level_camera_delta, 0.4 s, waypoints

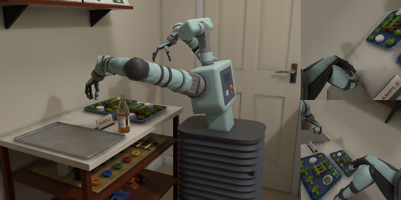R 64 205 1778, -6 96 -27, -97 1 25, 81, tips 13 -10 103, 20 89 104, 5 90 105. L -294 350 1448, 0 100 0, 85 0 -53, 18, tips 13 -24 105, 21 -54 106, 5 -54 106. Base. Camera 508, -1 25 97, 100 2 0

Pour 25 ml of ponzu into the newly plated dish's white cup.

R435508403477483505500t500500500i500500500 L480501382500500500499t500499500i500500500m500500500 B500500500
